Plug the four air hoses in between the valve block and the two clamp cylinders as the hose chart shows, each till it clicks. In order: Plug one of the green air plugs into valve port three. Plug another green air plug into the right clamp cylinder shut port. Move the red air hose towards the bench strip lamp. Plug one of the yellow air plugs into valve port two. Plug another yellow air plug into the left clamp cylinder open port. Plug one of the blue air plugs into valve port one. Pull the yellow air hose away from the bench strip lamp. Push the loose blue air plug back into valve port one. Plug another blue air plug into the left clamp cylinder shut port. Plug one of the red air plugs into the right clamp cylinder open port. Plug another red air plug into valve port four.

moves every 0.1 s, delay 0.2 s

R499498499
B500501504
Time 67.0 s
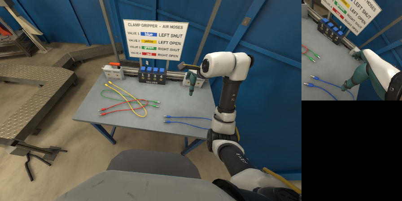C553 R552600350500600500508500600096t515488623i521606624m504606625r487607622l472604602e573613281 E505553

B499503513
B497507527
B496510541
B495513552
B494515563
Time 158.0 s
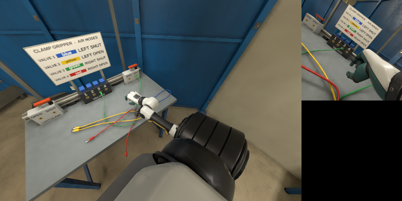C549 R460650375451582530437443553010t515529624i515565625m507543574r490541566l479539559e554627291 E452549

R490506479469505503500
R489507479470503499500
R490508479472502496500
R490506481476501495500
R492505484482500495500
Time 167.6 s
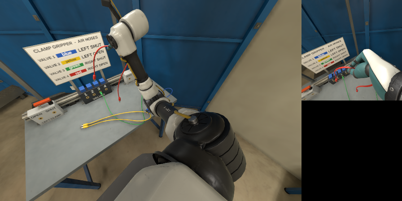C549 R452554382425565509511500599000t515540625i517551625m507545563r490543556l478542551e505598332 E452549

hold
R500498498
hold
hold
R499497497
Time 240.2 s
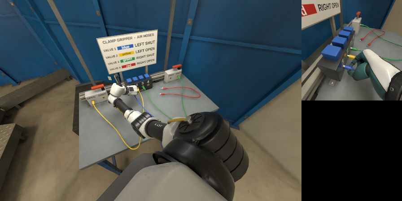C549 R463656409481585549593500536000t515537624i516561626m507545563r490543556l478542551e493615309 E452549

hold
hold
hold
Rt503534482
hold
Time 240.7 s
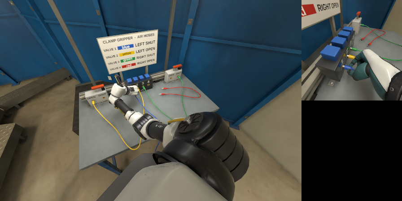C549 R464656408480585549593500537001t516537624i516560626m507545563r490543556l478542551e495616308 E452549

R502498496
hold
hold
hold
hold
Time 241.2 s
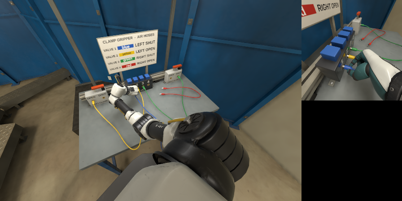C549 R464656408480585549593500537001t516537624i516560626m507545563r490543556l478542551e495616308 E452549

hold
hold
hold
Rt502534482
hold
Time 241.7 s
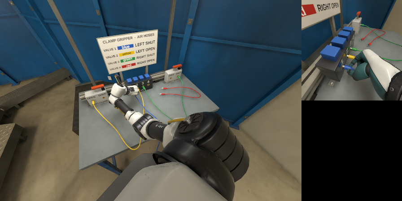C549 R464656408480585549593500537001t516537624i516560626m507545563r490543556l478542551e495616308 E452549

hold
hold
hold
hold
hold
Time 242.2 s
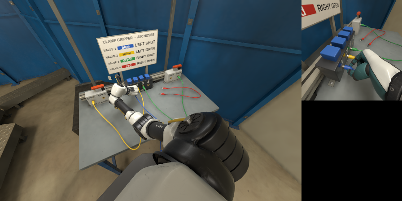C549 R464656408480585549593500537001t516537624i516560626m507545563r490543556l478542551e495616308 E452549

hold
hold
hold
hold
hold
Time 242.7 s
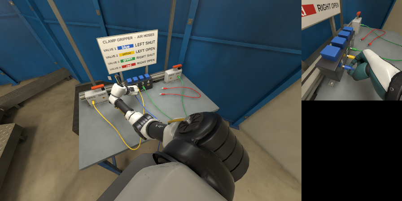C549 R464656408480585549593500537001t516537624i516560626m507545563r490543556l478542551e495616308 E452549

hold
hold
hold
hold
hold
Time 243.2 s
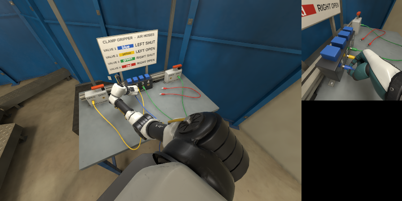C549 R464656408480585549593500537001t516537624i516560626m507545563r490543556l478542551e495616308 E452549

Rt501534482
hold
hold
hold
hold
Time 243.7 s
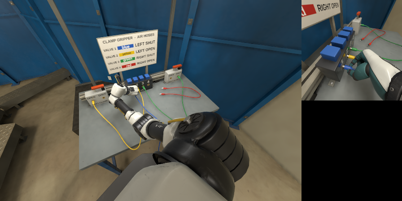C549 R464656408480585549593500537001t516537624i516560626m507545563r490543556l478542551e495616308 E452549

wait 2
Rt501528487i505471486
Rt500511496i502488496
R502498496t500499500i500501500
Rt500497500i500503500
Rt499496500i499505500
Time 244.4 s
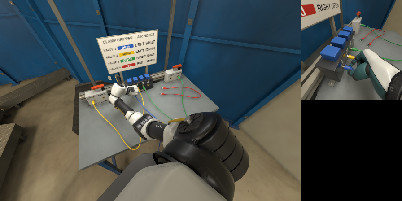C549 R464655408480585549593500537002t516536624i516561626m507545563r490543556l478542551e495616308 E452549

Rt499491500i499507500m500501503r500499502l500499501
Ri499504499m500500505r500498506l501498505
Rt500495500m500497506r500498504l500498504
Rt500499500m499499506r500497504l501498506
Ri500499500m499501504r500498504
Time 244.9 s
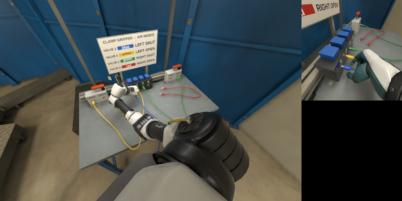C549 R464656408480585549593500537015t515527624i515568625m507545567r490541559l478540554e495616309 E452549

R501497498m500501504l501500504
R502491496m500500502l500500502
R503484494m500500502r500501502
R504480490m500500501
R506481484
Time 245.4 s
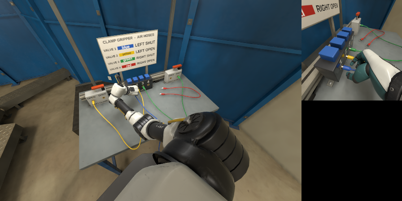C549 R464654407480585549593500537014t515526624i515567625m506544573r490539564l478539559e495616308 E452549

R509482475
R512482468m500500501
R513484467
R511486470
R507491481
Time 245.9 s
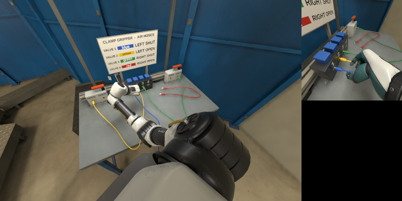C549 R469646397480585549593500537014t515526624i515567625m506544574r490540566l478539559e500622302 E452549

R503495492
hold
hold
hold
hold
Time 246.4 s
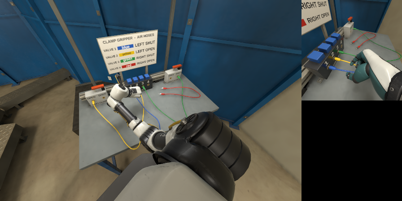C549 R471643392480585549593500537014t515526624i515567625m506544574r490540566l478539559e503626297 E452549

hold
B500505496
B500516487
B500530475
B500543464
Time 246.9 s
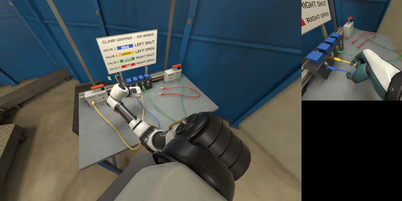C549 R471643391480585549593500537014t515526624i515567625m506544574r490540566l478539559e502625297 E452549

B501553457
B501558453
B502559452
B501554455
B501547461
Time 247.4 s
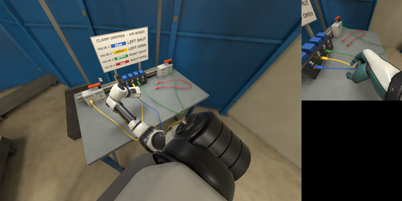C549 R470642391481585549593500537014t515526624i515567625m506544574r490540566l478539559e503626300 E452549

B500535471
B500521483
hold
hold
hold
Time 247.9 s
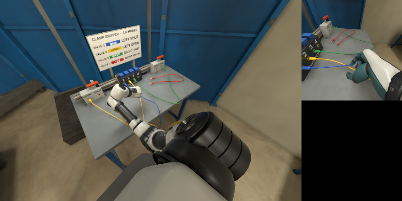C549 R472643393481585549593500537014t515526624i515567625m506544574r490540566l478539559e505626299 E452549

hold
hold
hold
hold
hold
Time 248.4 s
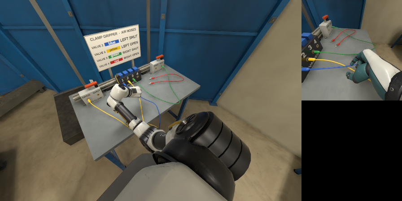C549 R471643391480585549593500537014t515526624i515567625m506544574r490540566l478539559e503625297 E452549

hold
hold
hold
R496502510501494501500t500502500i500499500
R491507522502487501500t501506499i501494499m500500498r500500499l501500499
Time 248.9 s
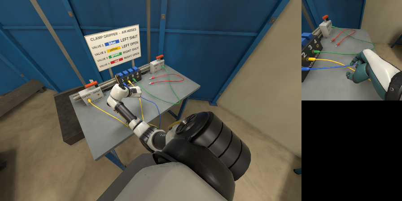C549 R471643392480585549593500537014t515526624i515567625m506544574r490540566l478539559e503625297 E452549

R489510533503482501500t500502500i500498500m499500500r500500501l501500500
R488512536503480502500t500506499i500494499m500500498r500500499l501500499
R488512537503479502500t500498501i499502501m500500501r500500501l500500501
R488514535503479502500
R489518529502482502500
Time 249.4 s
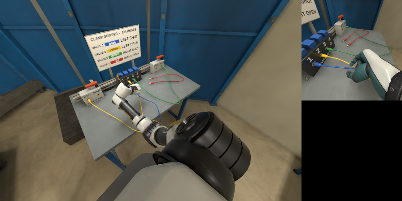C549 R466648405467583545581500558006t515531624i516562625m506544573r490540565l479539559e506624303 E452549

R492522521502487502500
R496523510501493501500
R498522503
R499520499
R500518499
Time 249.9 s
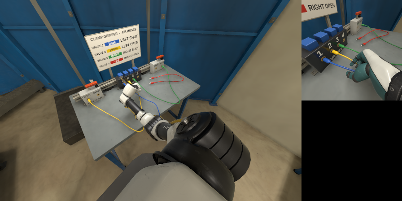C549 R462658416456581539566500575011t515529625i515565626m506544574r490540566l479539560e508621309 E452549

R500512498
R501505498
hold
Rt500506500i501494500
hold
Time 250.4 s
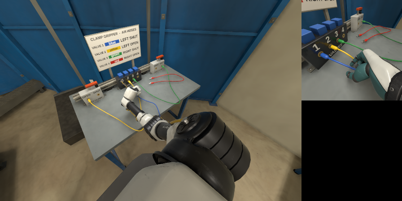C549 R461665416456581539566500575011t515528625i515565626m506544574r490540566l479539560e507621309 E452549

Rt500506500i501494500
R500498499t499505500i500494500
Rt499505500i500494500
Rt500505500i501494500
Rt500506500i501493499
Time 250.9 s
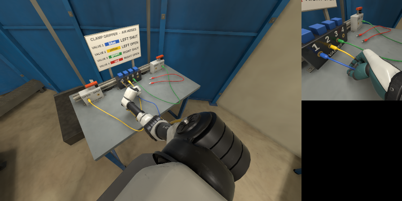C549 R462665416456581539566500575000t515536625i516557626m506544574r490540566l479539560e507621309 E452549

Rt500506500i501493499
Rt500507499i500494498
hold
Rt501506498i501496499
Rt502510496i502491497m500500498r500500498l500501498
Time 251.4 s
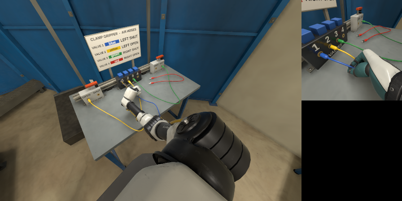C549 R462665416456581539566500575000t514540626i517552626m506544574r490540566l479539560e507621309 E452549

Rt502515494i503485494m500500497r500500497l501500497
Rt502516494i503484494m500500497r500500497l501500497
Rt502516494m500500497r500500497l501501497
Rm500500497r500500497l501500497
R502494497t502515495m500500497l500500498
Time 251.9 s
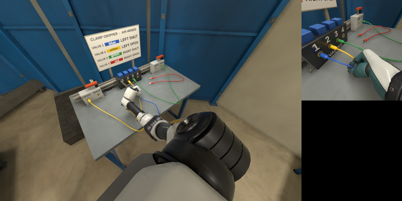C549 R462665416456581539566500575000t515542625i521550626m506544571r490540564l479539557e507621309 E452549

R504488495m500500497r500500497l500500498
R508484491501500501500m500500497l500500498
R512484488m500500497r500501497l500501498
R521487483m500500497r500501497l500501498
R530489477501500501500i493489495m500500497
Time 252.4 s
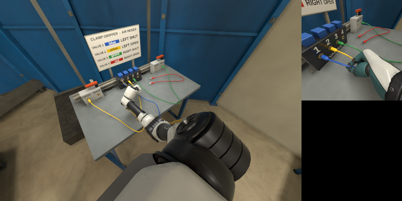C549 R463661414455581539566500575000t516546624i526547625m506544566r490540560l479540553e510622308 E452549

R534489474t501513495m500501498r500501498
R533491474502500502500i495488494l500501499
R532492475i499486494r500501499
R531492474501500501500t506514496r499501499
R532492474501501501500
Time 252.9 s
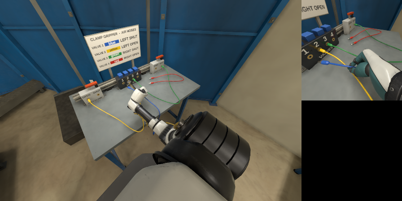C549 R477657404454579541567500575000t510546623i519548625m506545563r490542557l478541551e526628301 E452549

R533491473501502501500r500501499
R533492473501502501500t508515495
R531492473501502501500i503486494
R531492472501502501500
R532491472500503500500
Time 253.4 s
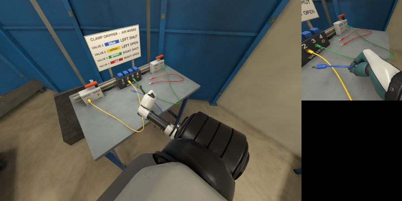C549 R493653391454578543568500573000t508545624i517548624m506545563r490543556l478542551e548628293 E452549

R532491473500503500500
R531490473501503501500
R523484477501503501500
R512473482502504501500
R497465491502505502500
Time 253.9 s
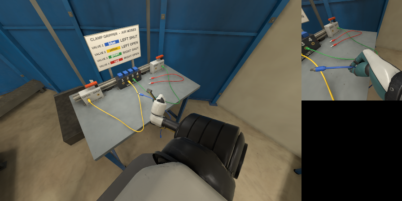C549 R508649378455576546572500570000t508545624i517547624m506545563r490543556l478542551e572619288 E452549

R486463498502506502500
R479462504502506502500
R477462505502505501500
R477462505503505501500
R477462504503505502500
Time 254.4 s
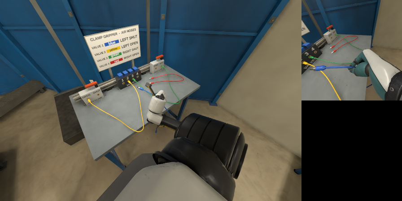C549 R506633376457573553578500563000t508545624i517547624m506545563r490543556l478542551e572618291 E452549

R476464505502505502500
R474466506502505501500
R470468507502505501500
R468470507502505501500
R466473508502505501500
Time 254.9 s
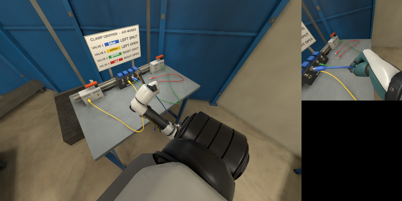C549 R495616379460570559583500556000t508545624i517547624m506545563r490543556l478542551e545629294 E452549

R465475508501505501500
R464477508501505500500
R463478508501505500500
R463479509501504500500
R464479509501504501500
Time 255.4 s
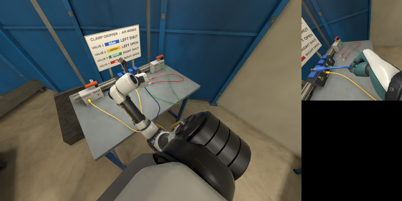C549 R479604383464569563587500549000t508545624i517547624m506545563r490543556l478542551e512628296 E452549

R464478509502504501500
R463478509502504501500
R465479508501504501500
R468481507501504501500
R477485504
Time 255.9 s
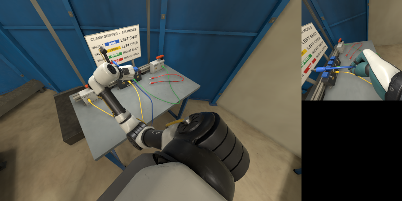C549 R461594389468567567590500543000t508545624i517547624m506545563r490543556l478542551e489619299 E452549

R489492501
hold
hold
hold
hold
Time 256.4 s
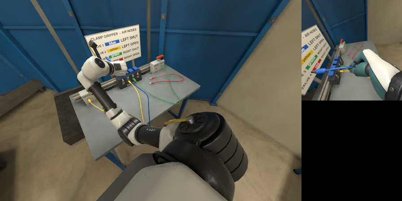C549 R454590391470567568592500540000t508545624i517547624m506545563r490543556l478542551e481612300 E452549

hold
R499499498
hold
hold
hold
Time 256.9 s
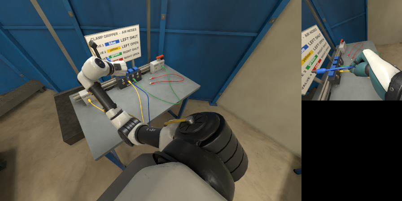C549 R453590391470567568592500540000t508545624i517547624m506545563r490543556l478542551e481612300 E452549

hold
hold
hold
hold
hold
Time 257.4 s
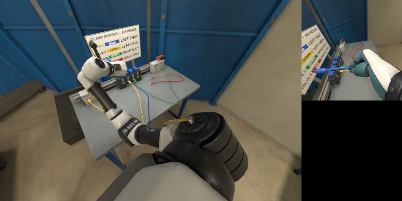C549 R453590391470567568592500540000t508545624i517547624m506545563r490543556l478542551e481612300 E452549

hold
hold
hold
hold
hold
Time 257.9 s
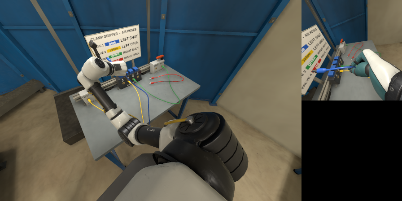C549 R453590391470567568592500540000t508545624i517547624m506545563r490543556l478542551e481612300 E452549

hold
hold
R500483495501498500500
R500468493502495501500
R499456491504493502500
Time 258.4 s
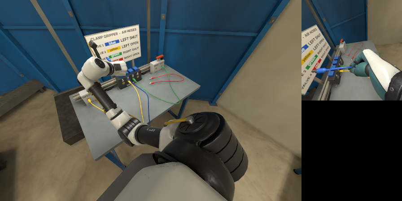C549 R453590391470567568592500540000t508545624i517547624m506545563r490543556l478542551e481612300 E452549

R499456491504493502500
R499454491504493502500
R498454492503493502500
R496455494504492502500
R493455495504492502500
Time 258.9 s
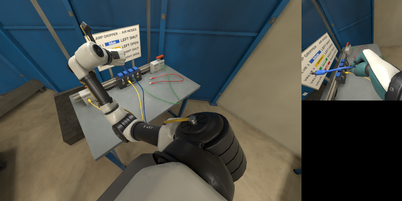C549 R453570387460562568586500550000t508545624i517547624m506545563r490543556l478542551e476606302 E452549

R491456496504492502500
R489457498504493503500
R486459500504492503500
R485463501503493503500
R484465502503493502500
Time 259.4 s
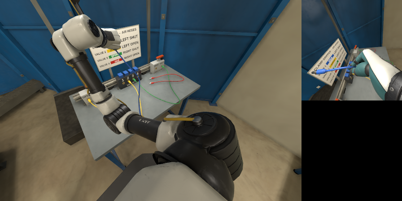C549 R448549386449556566579500561000t508545624i517547624m506545563r490543556l478542551e469595307 E452549

R483466503503493502500
R482467503503493503500
R483467503503493503500
R483468503503494503500
R485471503503494502500
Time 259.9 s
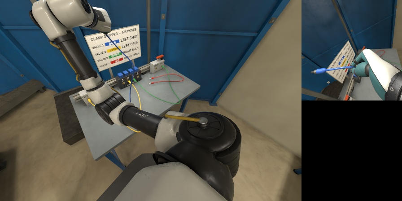C549 R439533388440551561571500570000t508545624i517547624m506545563r490543556l478542551e465583311 E452549

R490480501
hold
hold
hold
hold
